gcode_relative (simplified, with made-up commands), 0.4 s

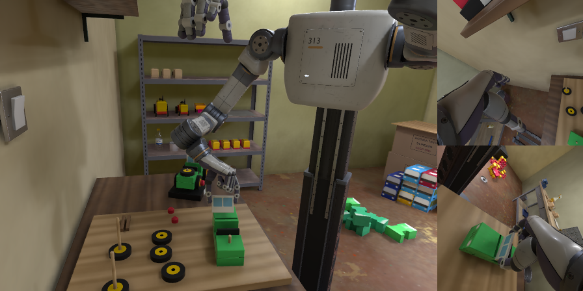R 368 -193 944, 21 20 -96, -51 86 6, 40, tips 16 9 124, 15 83 125, 6 45 63, -10 42 56, -22 42 51. L 620 -80 1386, 0 0 -100, -100 0 0, 96, tips 15 12 123, 21 -106 124, 4 -106 125, -13 -107 122, -28 -104 102. Base. Camera 1033 210 1351, -80 -51 -30, -55 84 3

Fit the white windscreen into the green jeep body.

T1 G91 G1 X-4.4 Y8.9 Z-6.4 A0.1 B-1.2 C6.0 S25.2
